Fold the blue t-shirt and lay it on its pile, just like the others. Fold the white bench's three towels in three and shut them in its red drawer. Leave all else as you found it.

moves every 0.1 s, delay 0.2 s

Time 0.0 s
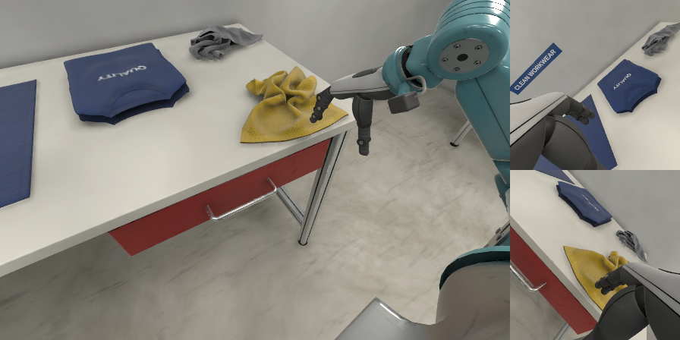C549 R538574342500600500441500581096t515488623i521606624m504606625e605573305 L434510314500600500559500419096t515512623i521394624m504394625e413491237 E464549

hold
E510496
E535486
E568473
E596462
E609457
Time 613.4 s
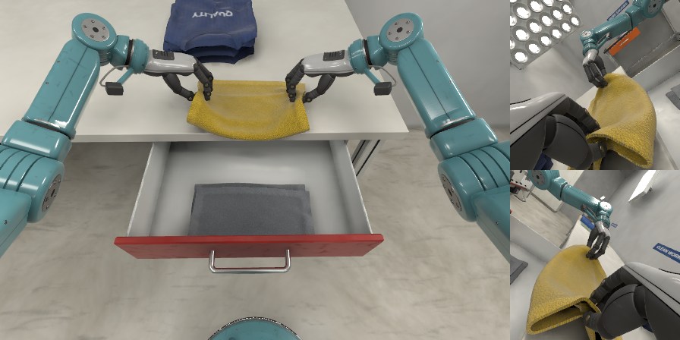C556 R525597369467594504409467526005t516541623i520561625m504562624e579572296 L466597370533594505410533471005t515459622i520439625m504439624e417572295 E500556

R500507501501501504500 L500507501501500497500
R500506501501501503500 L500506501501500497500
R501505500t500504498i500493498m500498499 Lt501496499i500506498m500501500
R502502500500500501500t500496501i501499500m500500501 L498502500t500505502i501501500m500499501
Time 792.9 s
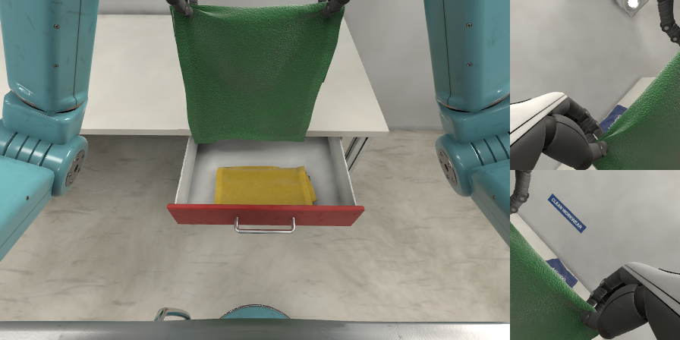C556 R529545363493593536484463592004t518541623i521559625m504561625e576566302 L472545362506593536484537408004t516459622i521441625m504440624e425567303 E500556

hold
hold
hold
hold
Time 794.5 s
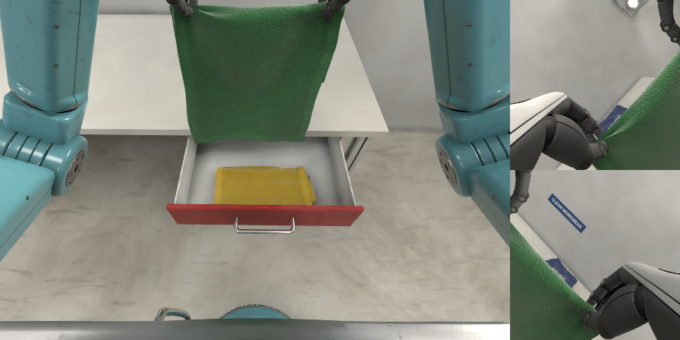C556 R529545363493593536484463592004t518541623i521559625m504561625e577566302 L472545362506593536484537408004t516459622i521441625m504440624e425567303 E500556

hold
hold
hold
R501502501 L501502501
R502505502 L502505502
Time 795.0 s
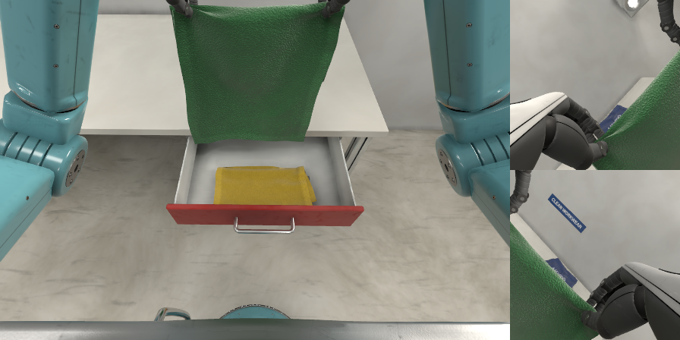C556 R529545363493593536484463592004t518541623i521559625m504561625e577566302 L472545362506593536484537408004t516459622i521441625m504440624e425567303 E500556

R503507502 L503508503
R503508502499500500500 L503509503499500500500
R503510503 L503511503
R504512504 L504512504499501500500
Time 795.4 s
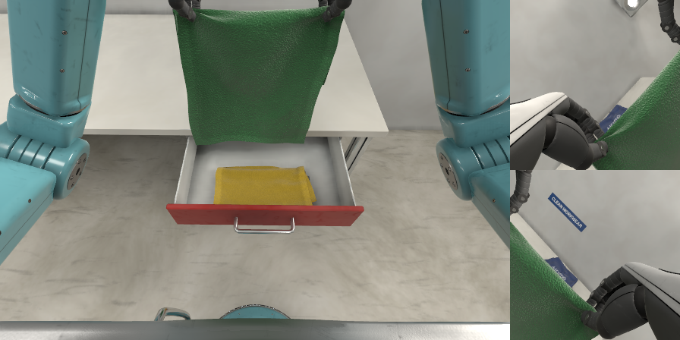C556 R530548363493593536484464592004t518541623i521559625m504561625e578568301 L473548364506593536484536408004t516459622i521441625m504440624e426569302 E500556

R505514504499501500500 L505514505
R506516505 L505517505499500500500
R506519505498500499500 L505520506499500500500
R505520505 L506521506498501501500
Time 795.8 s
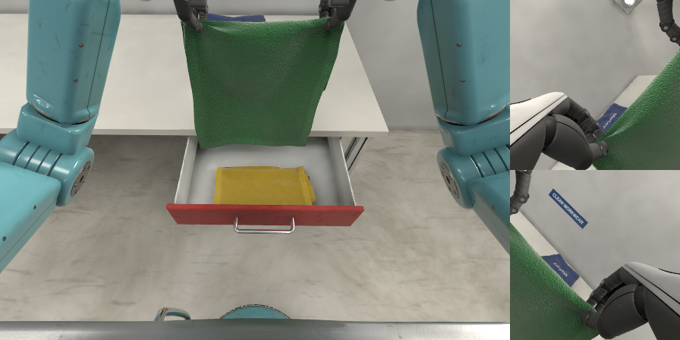C556 R532554365494594535485465592004t518541623i521559625m504561625e579571299 L475554365506594535483535408004t517459622i521441625m504440624e426572301 E500556

R505521505498500500500 L506522506
R505522505498501500500 L505522506499500500500
R505522505 L504523505498500500500
R504522505498500499500 L504522504498500500500
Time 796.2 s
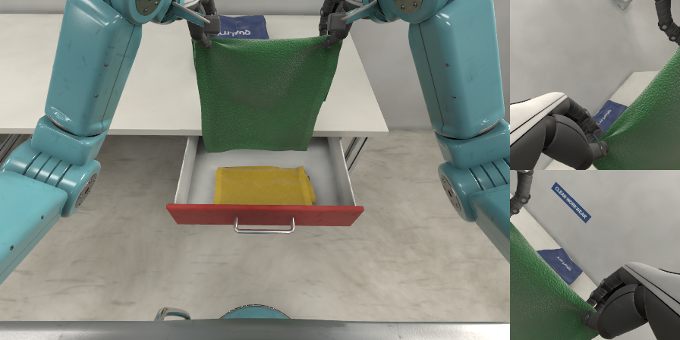C556 R534562367494595532484468593004t518541623i521559625m504561625e581574297 L477562368506594533482533407004t517459622i521441625m504440624e427575299 E500556

R503520504 L503521504498500500500
R503519503498500500500 L502519504
R502516503t499510496 L502517503499500500500
R502515502499500500500 L502515502498500501500
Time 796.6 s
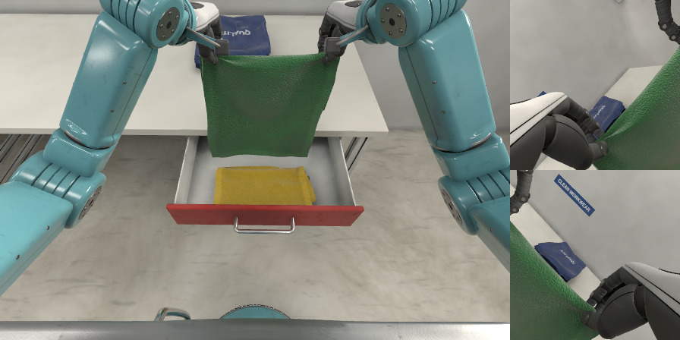C556 R535571369495595530484470594004t518541623i521559625m504560625e582578294 L478572369506595530482530406004t517459622i521441625m504440624e428579297 E500556

R502512502 L502512502
R501510502499500500500 L501510501
R501508501 L500508501
R500506501499500500500 L500506501499500500500
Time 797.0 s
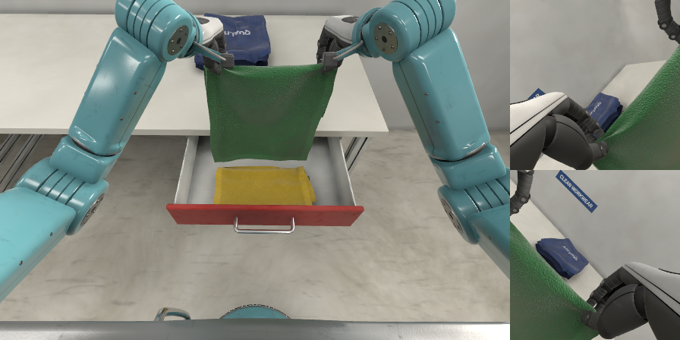C556 R536577370495596528484472595004t518541623i521559625m504560625e583581291 L479578370505596528482528406004t517459622i521441625m504440624e428581295 E500556

L500503501
R500501500 L500501500
hold
hold
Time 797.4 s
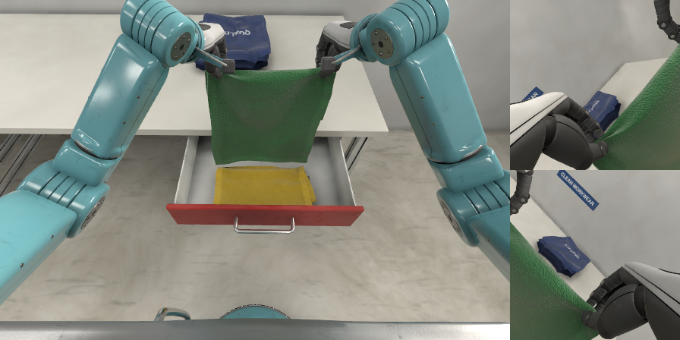C556 R536579370495596527484473595004t518541623i521559625m504560625e583582291 L479580371505596527482527406004t517459622i521441625m504440624e428582294 E500556

hold
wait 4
R500502500 L500502500
R500504500 L500504500
R500505500 L500505500
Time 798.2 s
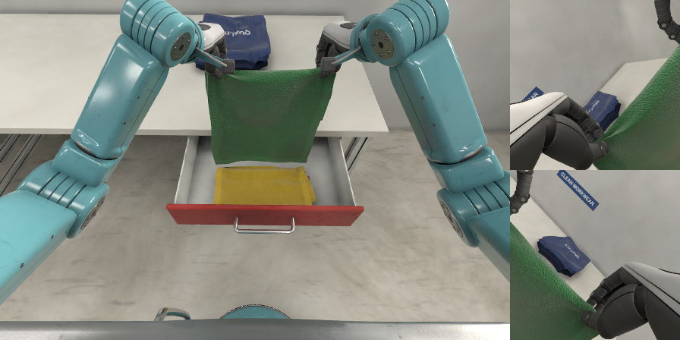C556 R536579370495596527484472595004t518541623i521559625m504560625e583582291 L479580371505596527482527406004t517459622i521441625m504440624e428582294 E500556

R500505500 L500505500
R500506500 L500506500
R500506500 L500507500
R500507498 L500507498
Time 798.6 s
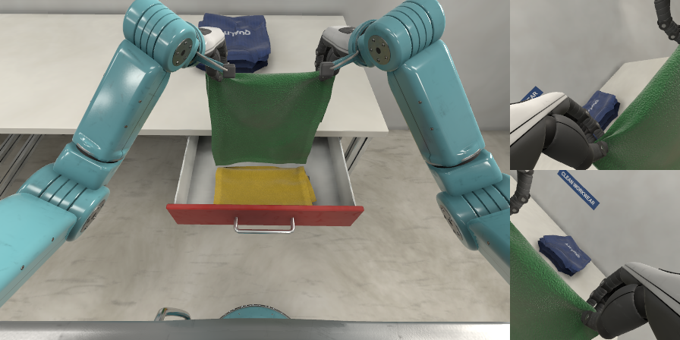C556 R536581370495596527485472595004t518541623i521559625m504560625e583583290 L479582371505596527482527406004t517459622i521441625m504440624e428583294 E500556

R500507497499500500500 L500507497
R500508494 L500508494499500500500
R500509492499500499500 L500509492
R500509491 L500509491499500500500
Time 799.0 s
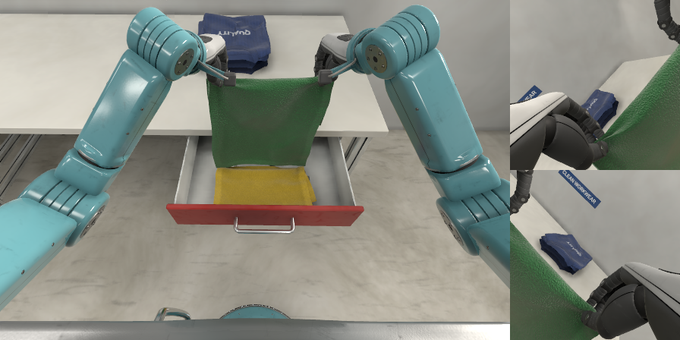C556 R536584369495596526485473595004t517541623i521559625m504560625e583584289 L479585370505596527482527406004t517459622i521441625m504440624e427585292 E500556

R500509490499500500500 L500509491499500500500
R500510489 L500510489
R500510489499500500500 L500510488499500501500t500491497
R500510488 L500510487
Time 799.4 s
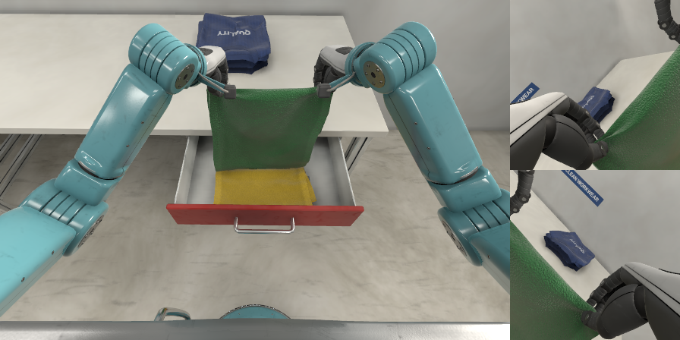C556 R536588365496597525484474595004t517541623i521559625m504560625e584587286 L479589366505597525482526405004t517459622i521441625m504440624e426587290 E500556

R500510487499500500500 L499509487499500500500
R500510486498500500500 L499510487i500509497m500504499
R500510486 L499510487499500500500
R500510487 L500511487498500501500
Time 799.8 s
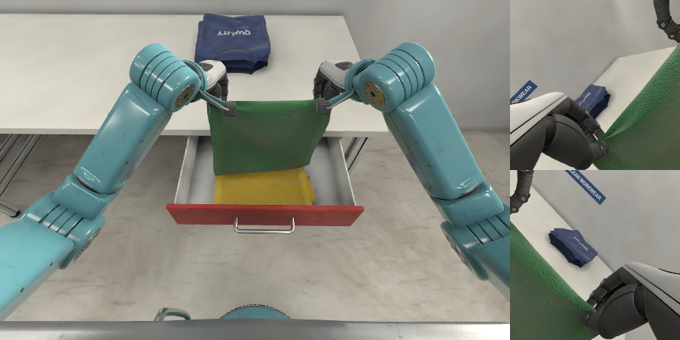C556 R536593360496597524484475596004t517541623i521559625m504560625e586590282 L479593360504597524482525405004t517459622i521441625m504440624e425591286 E500556

R500511487499500499500 L500511487e494505493
R500511488498500499500 L500511487498500500500t500490497
R499510488 L500510488i499509497
R500509489499500500500 L500509489
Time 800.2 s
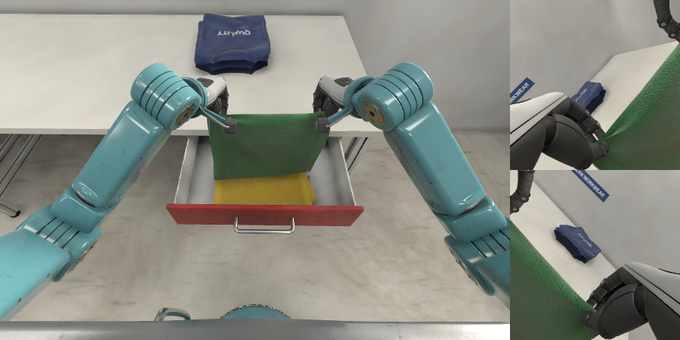C556 R536598353497597522484478596004t517541623i521559625m504560625e588593276 L479599354504597522482522404004t517460623i521441625m504440625e422594281 E500556

R500509489499500500500 L500509490499500500500i499510496m501504498
R500508490 L500508490t500490496
R500507491499500500500 L500507491499500501500
R500506492 L500507492
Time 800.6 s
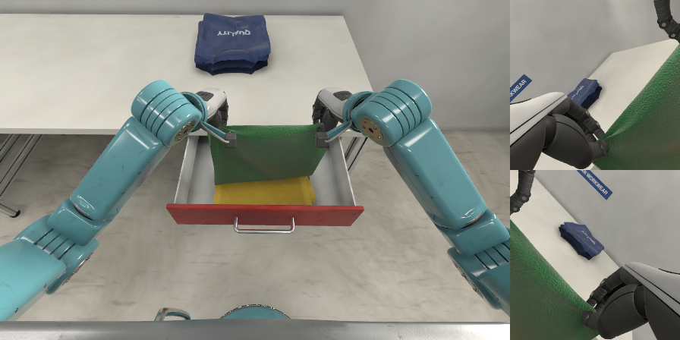C556 R536601349497598521484479596004t517541623i521559625m504560625e589595273 L479602350504598521482521404004t517459623i521441625m504440625e422596279 E500556

R500507493499500500500e505500495 L500507493499500500500
R500506494499500500500 L499505494
R500504495 L499504495
R500504496 L500504495
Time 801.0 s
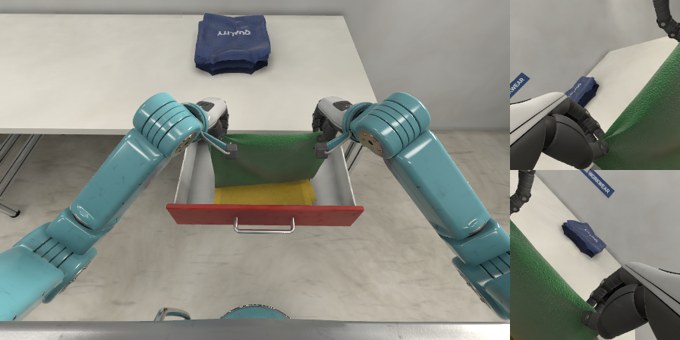C556 R536604346497598520484480597004t517541623i521559625m504560625e590596270 L479605346504598520482520404004t517459623i521441625m504440625e421598276 E500556

R500504496 L500504496499500500500
R500503496499500500500 L500503497
R500502497 L500503497
hold
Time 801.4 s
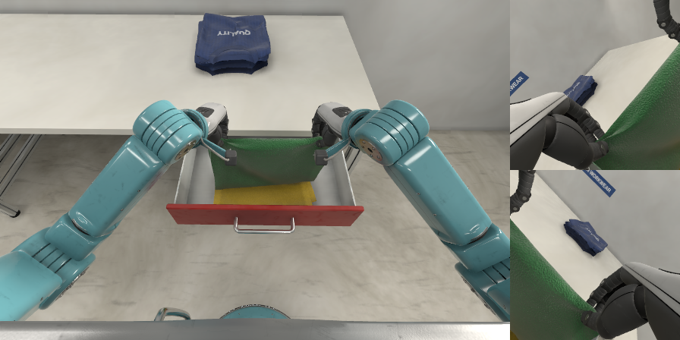C556 R536606344497598519484480597004t517541623i521559625m504560625e591596269 L479607345504598519482519404004t517459623i521441625m504440625e420598274 E500556

hold
R500500500
hold
hold
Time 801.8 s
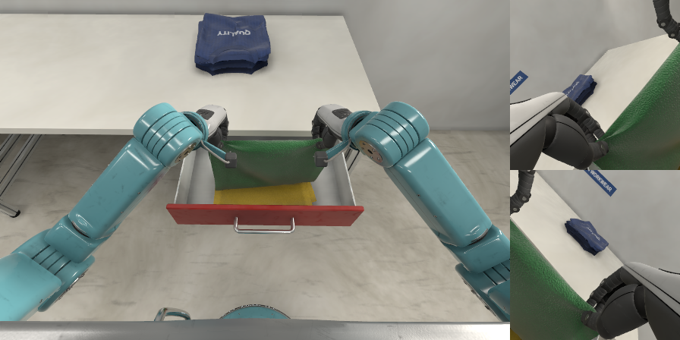C556 R536606343497598519484481597004t517541623i521559625m504560625e591597268 L479607344504598519482519404004t517459623i521441625m504440625e420599274 E500556

hold
hold
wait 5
R500502498 L500501498
R500503497 L500503496
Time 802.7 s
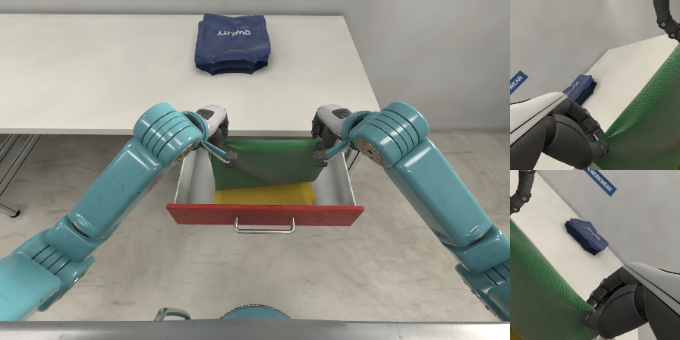C556 R536606343497598519484481597004t517541623i521559625m504560625e591597268 L479607344504598519482519404004t517459623i521441625m504440625e420599274 E500556

R500504495499500500500 L500504495499500501500
R500505494 L500505495
R500507493499500499500 L500506493499500500500
R500508491498500499500 L499507491498500500500
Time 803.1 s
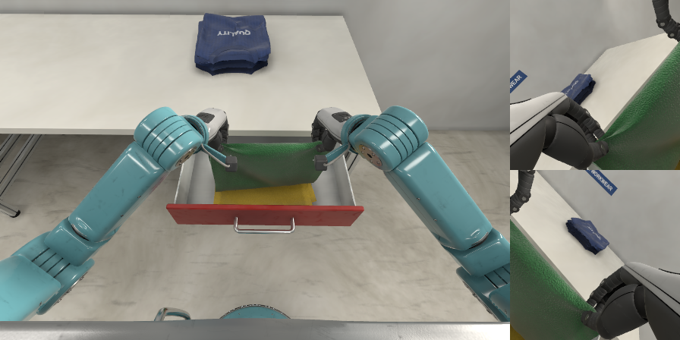C556 R536608341497598518484482597004t517541623i521559625m504560625e591597267 L479609342503598518482518403004t517459623i521441625m504440625e420600272 E500556

R500510489 L499509490
R500511488498500500500 L500510489498500501500
R500511488498500500500 L500511487498500501500
R499512487498500500500 L500511487498500500500
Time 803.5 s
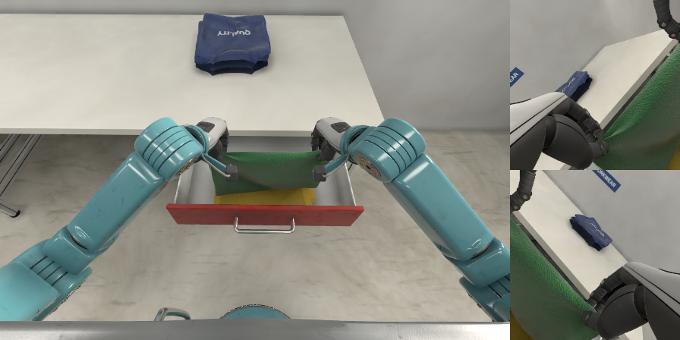C556 R536612337498599515484484597004t517541623i521559625m504560625e592599263 L479612338503599516482516403004t517459623i521441625m504440625e419601269 E500556

R499512487498500500500 L499511488498500500500
R500511488498500499500 L500511488498500500500
R501510490498500499500 L500510489498500500500
R500509491 L500508490
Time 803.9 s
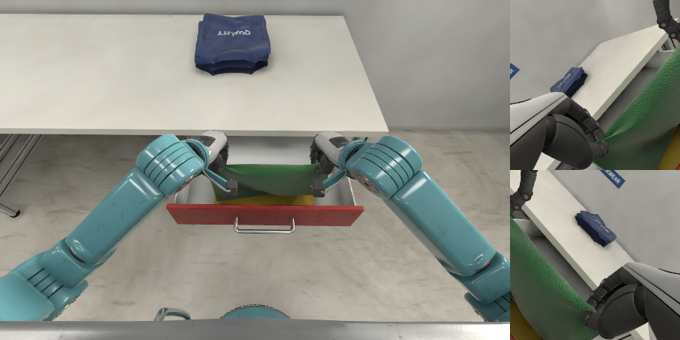C556 R536617332498599513484487598004t517541623i521559625m504560625e593600259 L479617332502599513482513403004t517459623i521441625m504441625e418603265 E500556

R500508492499500500500 L500506492499500501500
R500506493499500500500 L500506494
R500505495 L500505495499500500500
R500504496499500500500 L499503496
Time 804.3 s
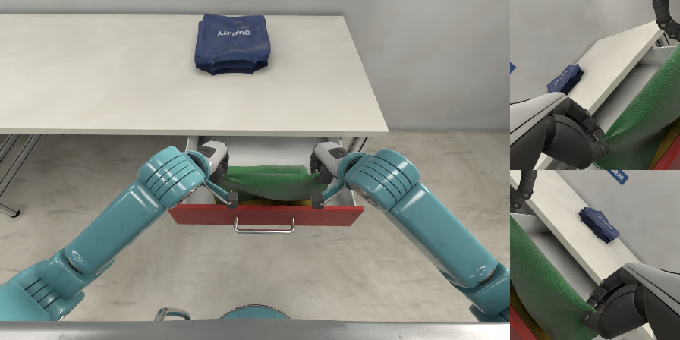C556 R536620328498599511484489598004t517541623i521559625m504560625e594601256 L479620329502599511482511402004t517459623i521441625m504441624e417604263 E500556

L499501498
hold
hold
hold
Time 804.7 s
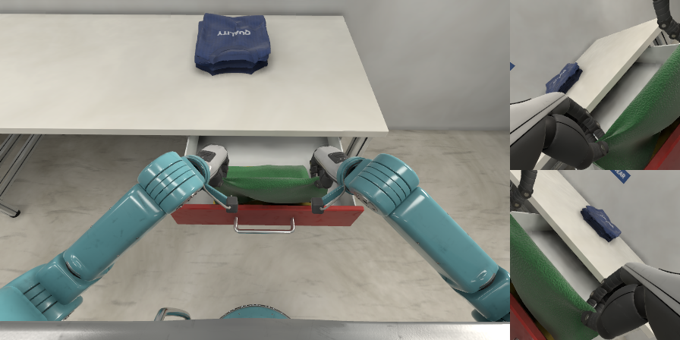C556 R536621327498599510484490598004t517541623i521559625m504560625e594601255 L479621328502599510482511402004t517459623i521441625m504441624e417604261 E500556

L500500500
hold
hold
L499500500
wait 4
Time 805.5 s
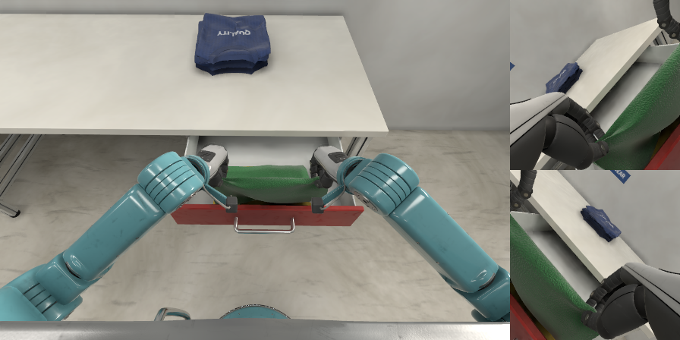C556 R536621327498599510484490598003t517541623i521559625m504560625e594601255 L478621328502599510482511402004t517459623i521441625m504441624e417604261 E500556

hold
hold
L500500500
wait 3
R500498502 L500498502
R500496504501500500500 L500496504501500500500
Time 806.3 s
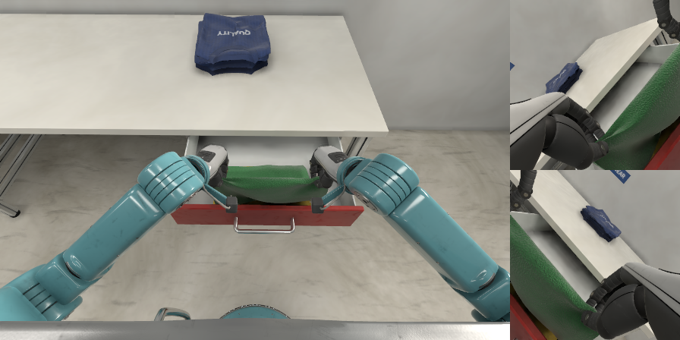C556 R536621327498599510484490598003t517541623i521559625m504559625e594601255 L478621328502599510482511402004t517459623i521441625m504441624e417604261 E500556

R500495506 L500495506
R500494506501500500500 L500494507501500500500
R500493507501500500500 L500493507501500500500
R500492508502500500500 L500492508501500500500
